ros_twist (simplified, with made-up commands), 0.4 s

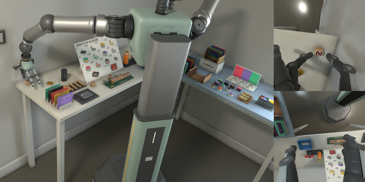R 409 -219 366, 0 0 -100, -50 86 0, 126, tips 0 -75 145, 23 74 147, 0 74 147, -23 74 147. L 452 686 54, 8 4 -100, 83 56 8, 36, tips 0 28 145, 23 -102 129, 0 -26 147, -23 -102 129. Base. Camera -1231 642 1074, 77 -35 -54, -32 -94 15

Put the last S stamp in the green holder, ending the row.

right_twist: {linear: {x: 0.000, y: 0.000, z: 0.000}, angular: {x: 0.00, y: 0.00, z: 0.00}}
right_gripper: {position: 0.126}
right_thumb: {thumb_x: 0.000, thumb_y: 0.000, thumb_z: 0.000}
right_index: {index_x: 0.000, index_y: 0.000, index_z: 0.000}
right_middle: {middle_x: 0.000, middle_y: 0.000, middle_z: 0.000}
right_ring: {ring_x: 0.000, ring_y: 0.000, ring_z: 0.000}
left_twist: {linear: {x: 0.001, y: 0.001, z: -0.045}, angular: {x: 0.02, y: 0.00, z: 0.00}}
left_gripper: {position: 0.024}
left_thumb: {thumb_x: 0.000, thumb_y: -0.014, thumb_z: 0.000}
left_index: {index_x: 0.000, index_y: 0.000, index_z: 0.000}
left_middle: {middle_x: 0.000, middle_y: 0.017, middle_z: -0.001}
left_ring: {ring_x: 0.000, ring_y: 0.000, ring_z: 0.000}
cmd_vel: {linear: {x: 0.000, y: 0.000}, angular: {z: 0.000}}
